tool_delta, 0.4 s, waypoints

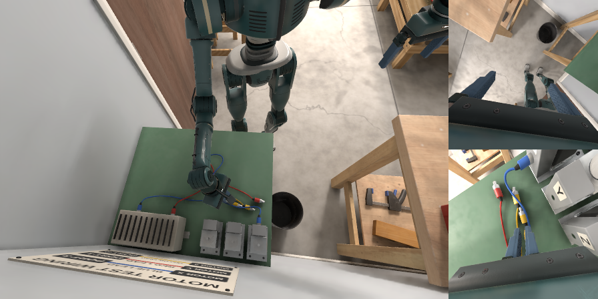R -65 786 136, 32 94 -13, -39 0 -92, 9. L 453 467 455, 0 100 0, -97 0 -22, 110. Base. Camera 838, -9 91 39, 99 10 0

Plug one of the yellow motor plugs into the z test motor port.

R478500512504501489491 L500500500 B500500500
